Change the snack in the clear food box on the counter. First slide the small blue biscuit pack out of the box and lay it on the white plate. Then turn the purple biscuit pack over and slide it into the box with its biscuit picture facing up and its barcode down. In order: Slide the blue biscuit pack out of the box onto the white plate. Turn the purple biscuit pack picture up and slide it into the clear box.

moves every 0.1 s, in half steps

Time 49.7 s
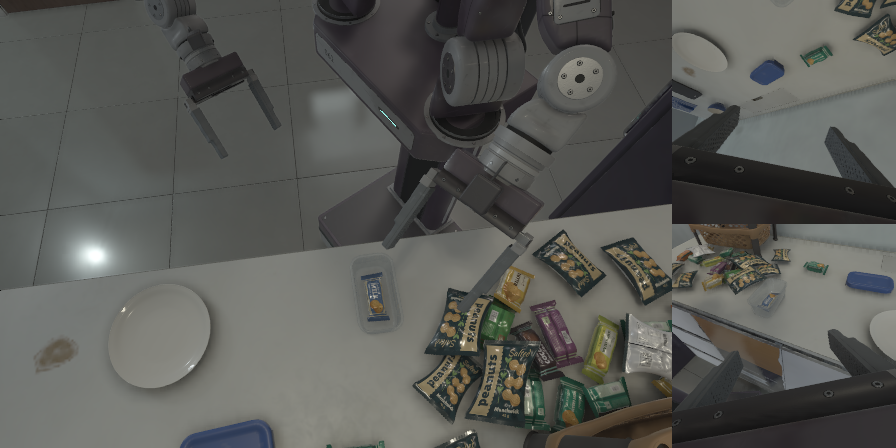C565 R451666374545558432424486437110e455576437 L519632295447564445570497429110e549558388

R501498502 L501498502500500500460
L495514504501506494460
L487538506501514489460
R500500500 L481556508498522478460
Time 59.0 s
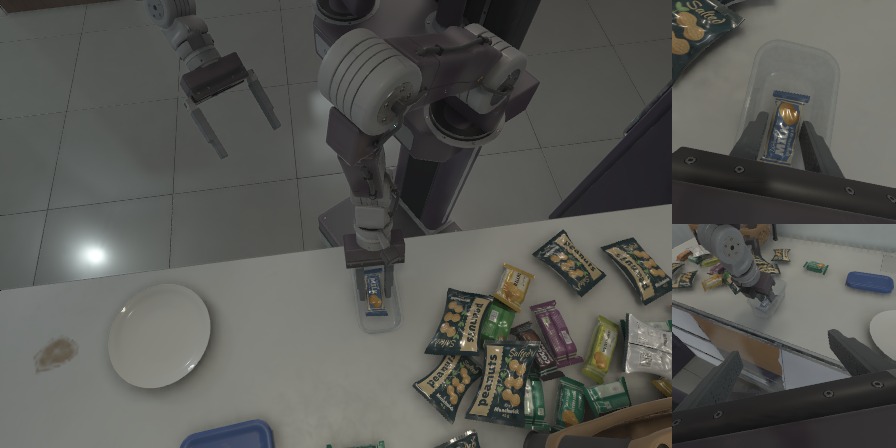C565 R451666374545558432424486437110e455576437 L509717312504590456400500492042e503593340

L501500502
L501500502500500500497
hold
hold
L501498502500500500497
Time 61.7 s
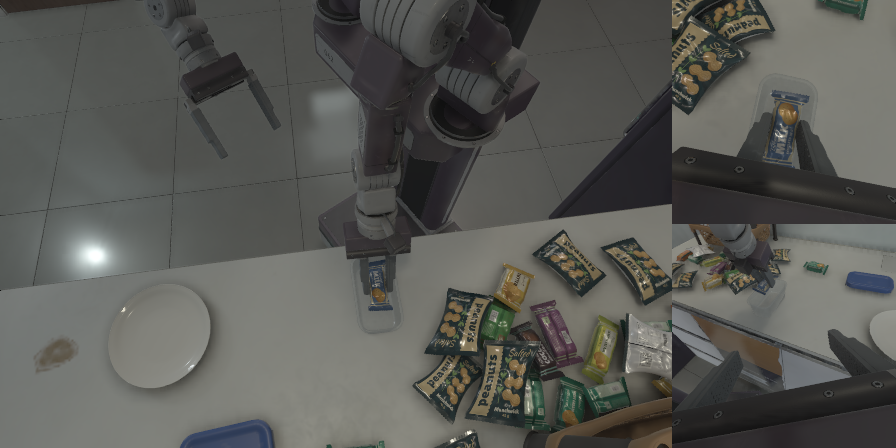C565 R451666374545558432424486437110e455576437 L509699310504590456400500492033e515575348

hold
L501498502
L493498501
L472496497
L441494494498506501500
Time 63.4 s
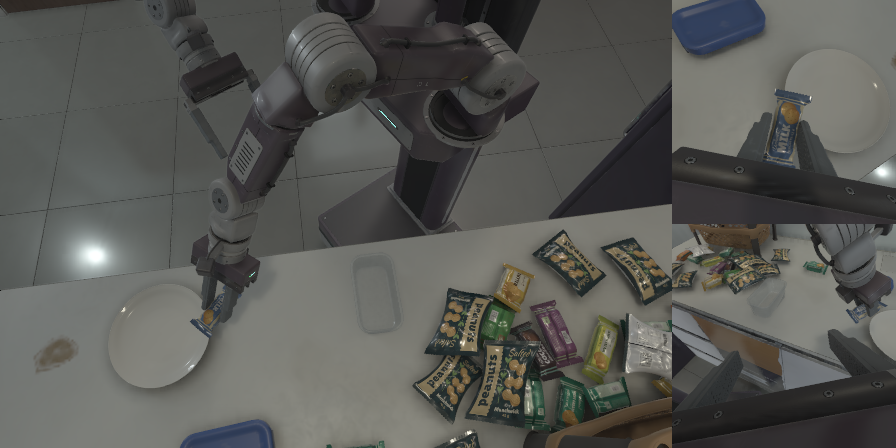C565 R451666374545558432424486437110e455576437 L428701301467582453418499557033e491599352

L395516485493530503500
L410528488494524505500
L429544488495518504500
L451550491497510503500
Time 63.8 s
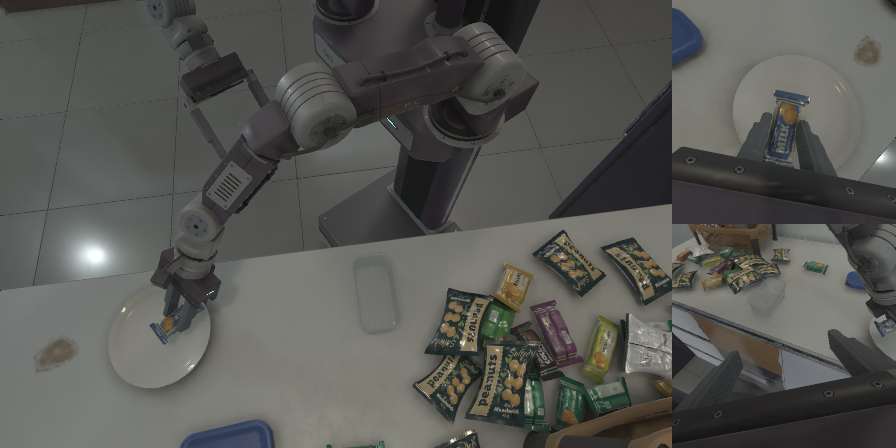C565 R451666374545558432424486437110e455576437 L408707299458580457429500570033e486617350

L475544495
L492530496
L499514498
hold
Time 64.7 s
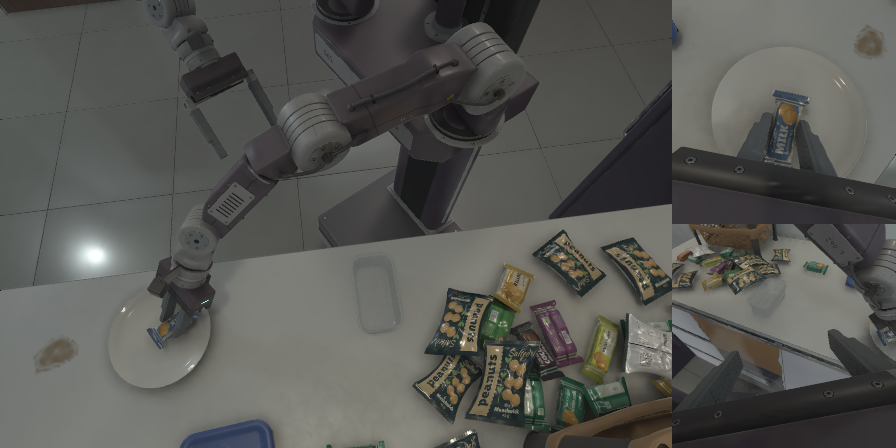C565 R451666374545558432424486437110e455576437 L404715298456579457430500572033e485628350

L504470502
L510446500501498502500
L544436490507490499500
L580442478514480499500
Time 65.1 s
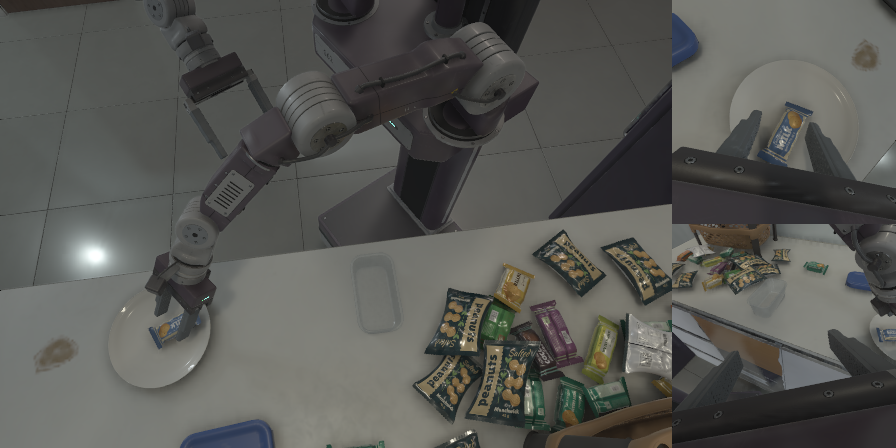C565 R451666374546558432424486437110e455576437 L408706297457580458429498570058e486617349

L608460469521466504500
L625480460528452509500
L631488458530444514500
L631488461529438517500
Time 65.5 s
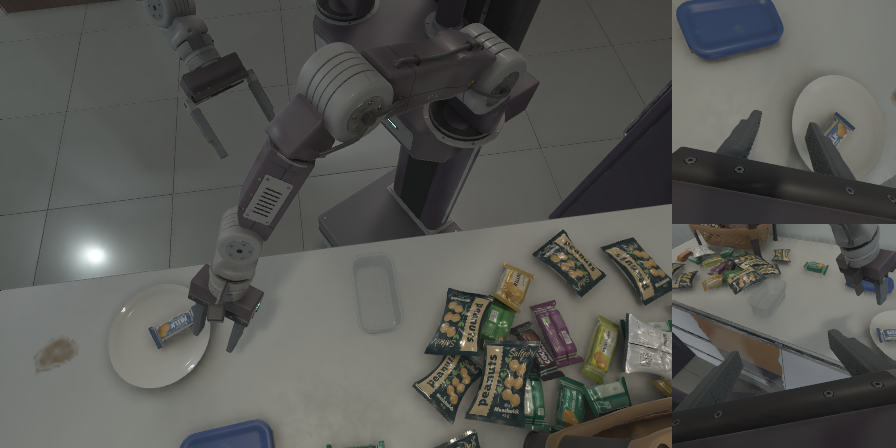C565 R451666374546558432424486437110e455576437 L432700288464585461411482543058e496599342

L632488462528434516500
L630490464526432520500
L628490468526430535500
L628490473526430548500
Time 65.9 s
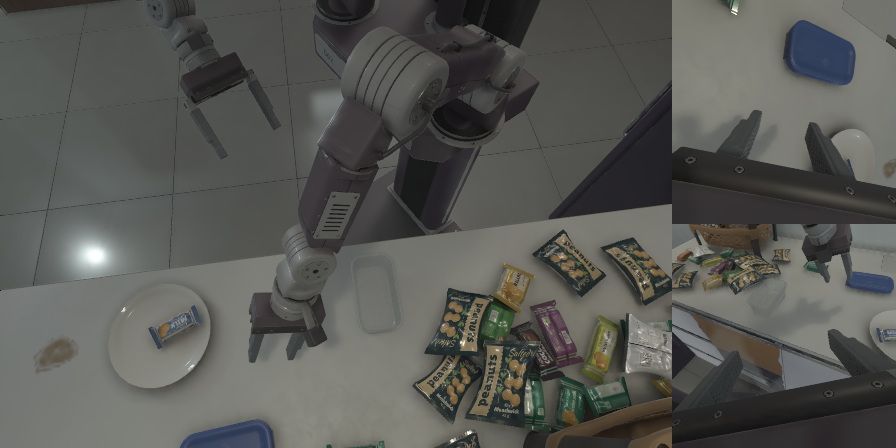C565 R451666374546558432424486437110e455576437 L459697280467586462408461491058e510589336

L630490482526430541500
L632492488526430528500
L631494494525428521500
L632494498525426521500
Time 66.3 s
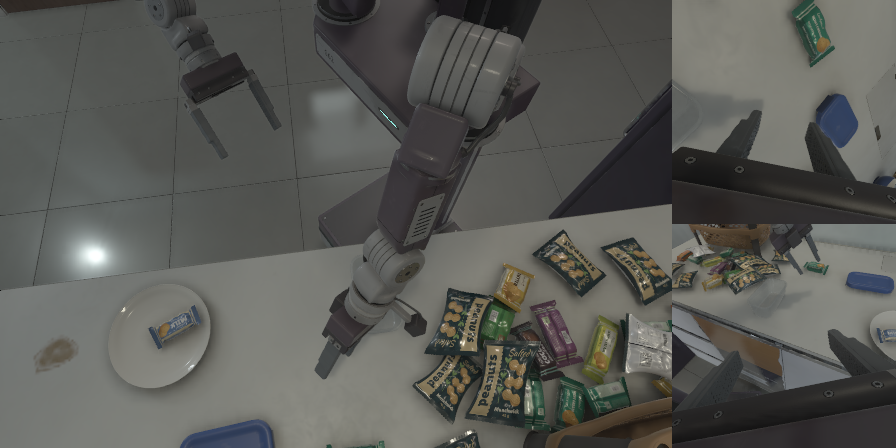C565 R451666374545558432424486437110e455576437 L491696277467585460445448435058e525582332

L633496502523424525500
L634496507520422528500
L634496510518418529500
L635498514515416531500
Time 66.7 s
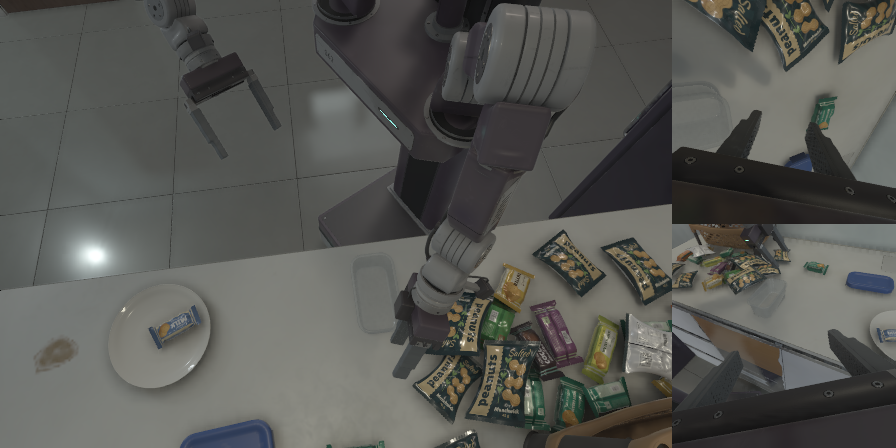C565 R451666374545558432424486437110e455576437 L516695278472585455495452412058e540577331

L635500517512416531500
L634498520511414532500
L634498522507414533500
L633498524504412533500
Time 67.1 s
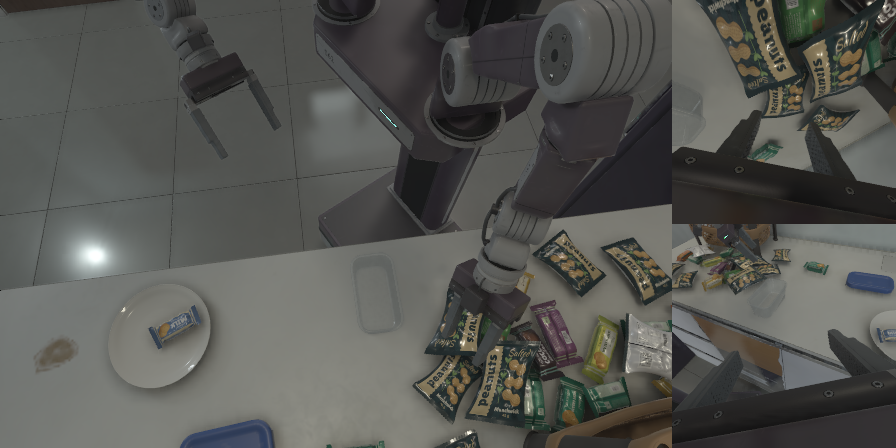C565 R451666374546558433424486437110e455576437 L548695282482582446566469432058e556576332

L633500524501412533500
L632500526497414534500
L632500526492416532500
L634500525491420528500
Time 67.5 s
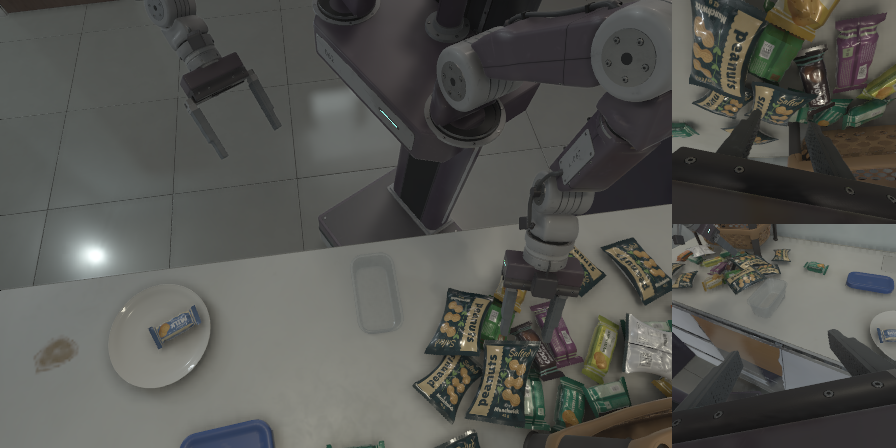C565 R451666374545558432424486437110e455576437 L576695287499578437599491486058e572578335

L630510526492432519500
L615520525494448512500
L576534518498468507500
L538540508501486502500
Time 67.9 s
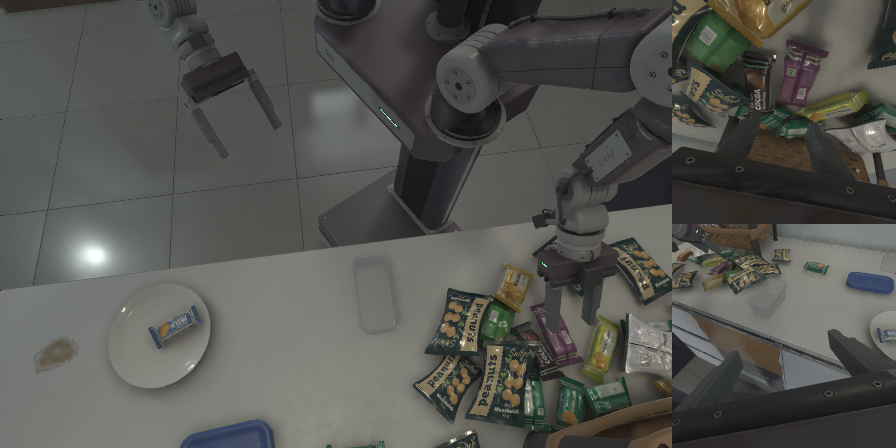C565 R451666374545558432424486437110e455576437 L595699291511576436598501518058e585583337

L513528503502496499500
hold
hold
hold
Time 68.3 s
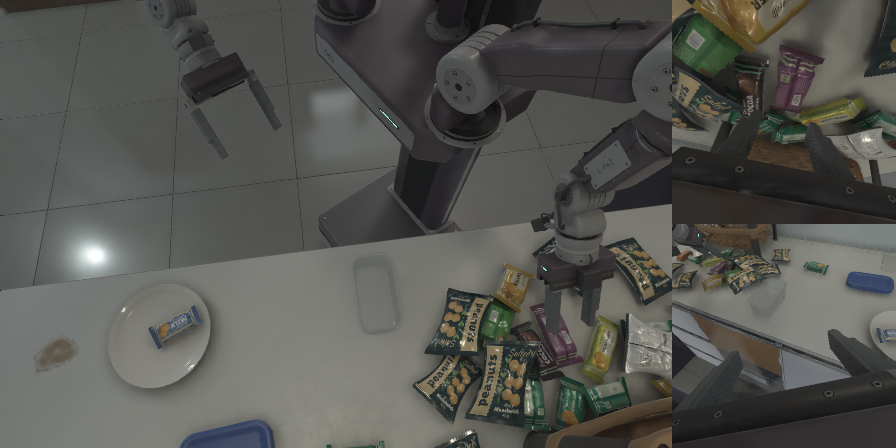C565 R451666374545558433424486437110e455576437 L597702291513577437598500520058e587586335

hold
hold
L497498500
hold
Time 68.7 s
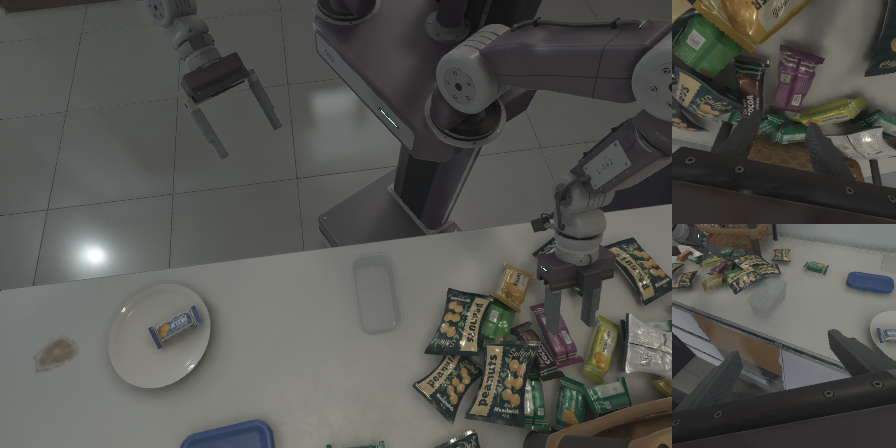C565 R451666374545558432424486437110e455576437 L597702291513577437598500520058e587586335

hold
hold
L506520508500496500503
L513540513500494500500
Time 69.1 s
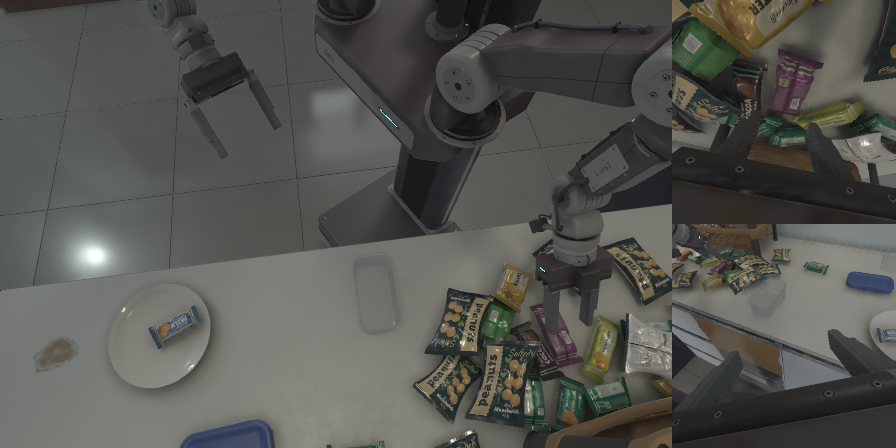C565 R451666374545558432424486437110e455576437 L597704291513577437598500521058e588588334

L512544508
L508538501500498500500
L505530496
L501522494
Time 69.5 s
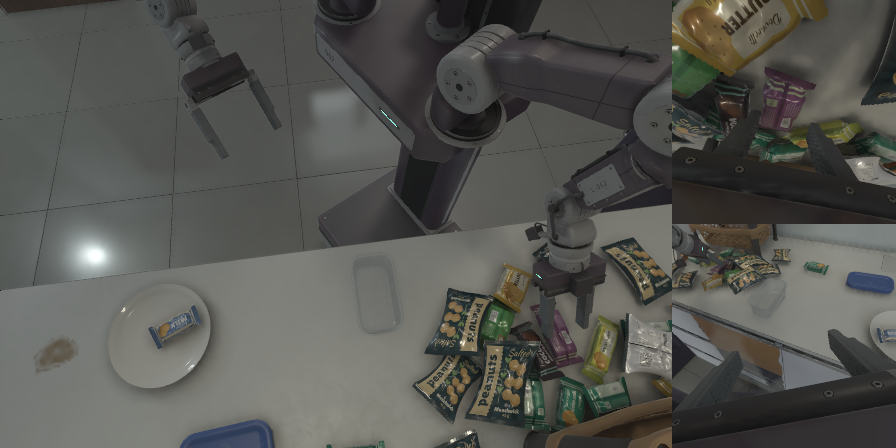C565 R451666374545558432424486437110e455576437 L599713291514577438597500522061e592597331

L503512497500502500500
L510502502500506500500
L512498506500510500500
L513498507500512500500
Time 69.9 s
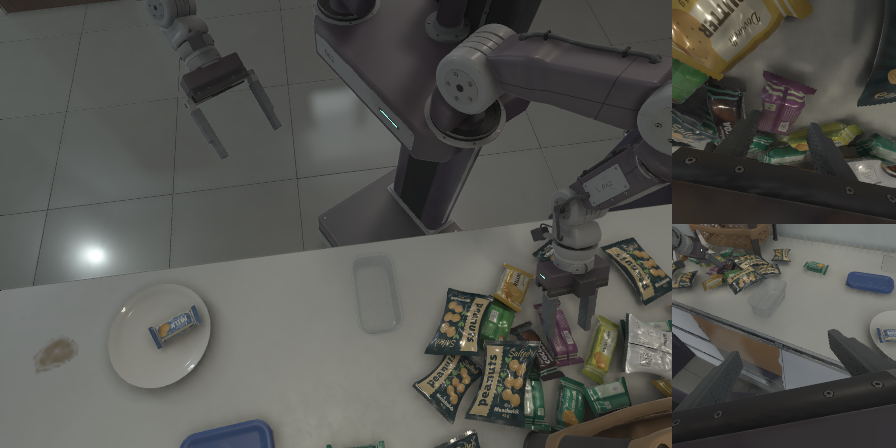C565 R451666374545558433424486437110e455576437 L601715291512577437598500518061e595599332

L509498505500512500500
L503498503500510500500
L492498499499510498500
L483500498499512498500
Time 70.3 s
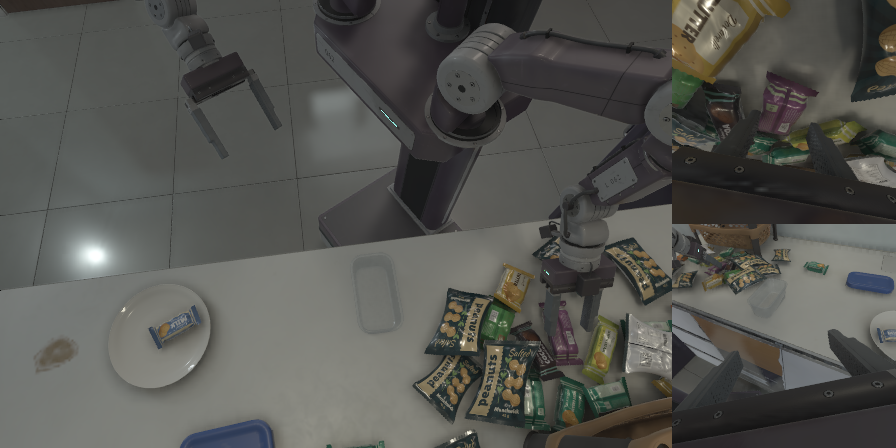C565 R451666374545558432424486437110e455576437 L601715291506577436600500509061e597599335

L484504500500510500500
L493510501
L497512503
L498512501
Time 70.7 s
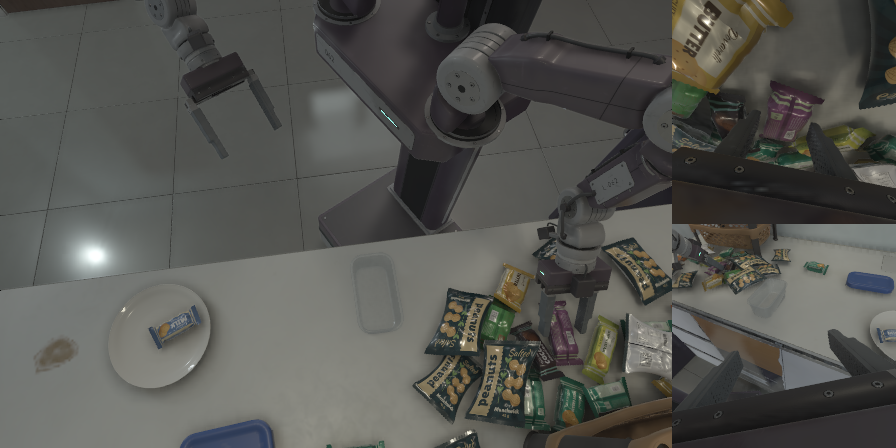C565 R451666374545558432424486437110e455576437 L600717291504577436600500506061e598601334

hold
hold
hold
L500498503500500500497
hold
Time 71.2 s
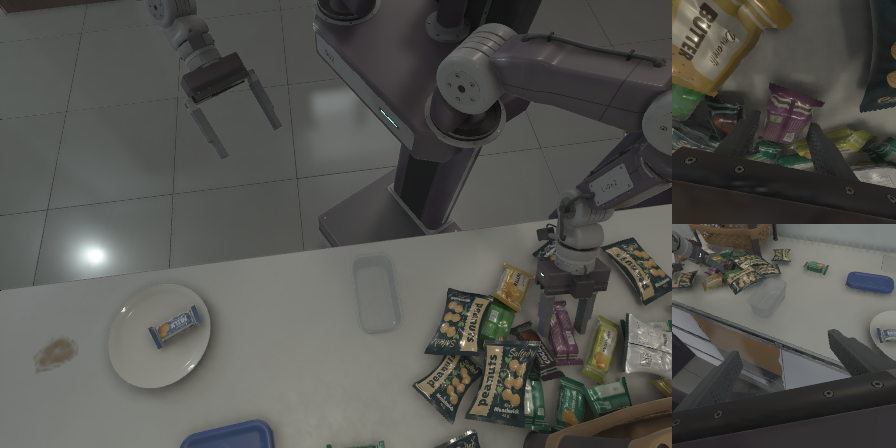C565 R451666374545558432424486437110e455576437 L600718291504577436600500506058e598602334

L498498501500500500497
hold
L498498501500500500497
hold
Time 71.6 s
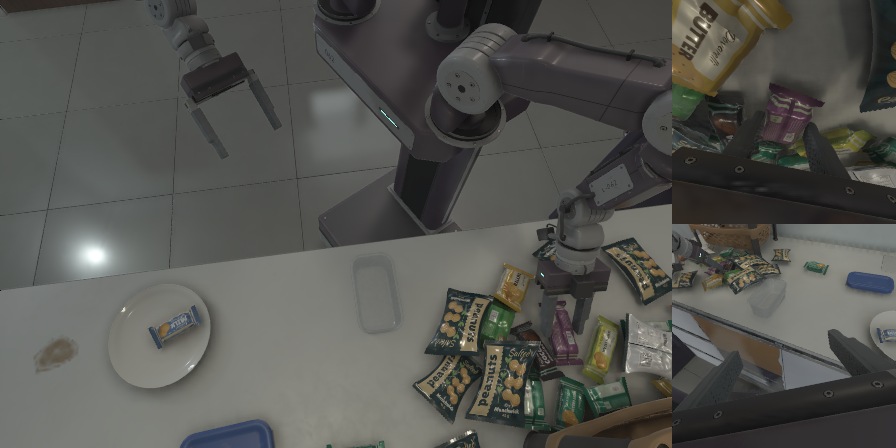C565 R451666374545558432424486437110e455576437 L600718291504577436600500506052e598602334

L500498503500500500497
hold
L498498501500500500497
hold
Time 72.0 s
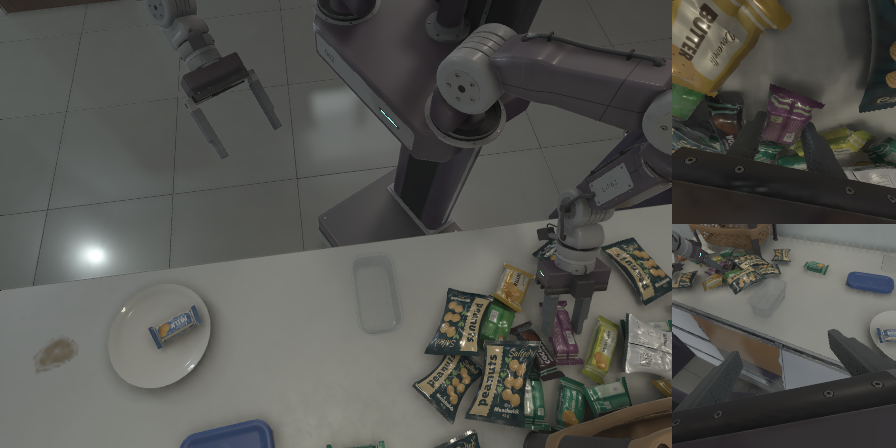C565 R451666374545558432424486437110e455576437 L600718291504577436600500506046e598602334

L498498501500500500497
hold
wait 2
L501496507
L502492519
